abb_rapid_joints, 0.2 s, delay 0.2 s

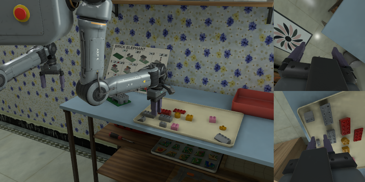R joints -7 -9 45 105 -23 -94 -81, 291 -443 67, 0 0 -100, 86 -51 0, 28. L joints 5 -2 -17 97 0 -103 16, 446 126 131, 0 0 -100, 0 -100 0, 94. Torso joints 561. Base. Camera -807 -444 626, 92 8 -38, 8 -100 -1
T_ROB_R: MoveAbsJ [-7.4,-9.5,44.5,105.2,-23.4,-93.7,-81.4], vmax, fine, tool0;
T_ROB_R: g_MoveTo 28.4;
T_ROB_L: MoveAbsJ [5.4,-1.5,-16.6,97.2,0.5,-102.8,16.2], vmax, fine, tool0;
T_ROB_L: g_MoveTo 94.0;
Set_torso [561.4];
Set_base [0.0,0.0,0.0];

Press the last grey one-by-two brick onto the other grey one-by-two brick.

T_ROB_R: MoveAbsJ [-6.5,-10.3,53.5,103.2,-26.4,-91.4,-89.2], vmax, fine, tool0;
Set_base [0.0,-0.1,0.0];
